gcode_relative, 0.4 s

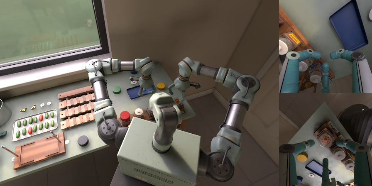R 475 -27 138, 0 0 -100, -84 54 0, 66, tips 0 -41 143, 35 21 143, -36 20 143. L 443 180 113, 0 -1 -100, 79 62 -1, 26, tips 0 21 132, 18 -11 132, -18 -11 132. Base. Camera -227 4 929, 62 20 -76, 32 -95 1

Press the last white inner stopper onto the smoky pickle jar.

T1 G91 G1 X0.0 Y0.0 Z0.0 A0.0 B0.0 C0.0 S66.2
T2 G91 G1 X74.9 Y65.2 Z-19.8 A0.4 B0.4 C8.1 S25.3
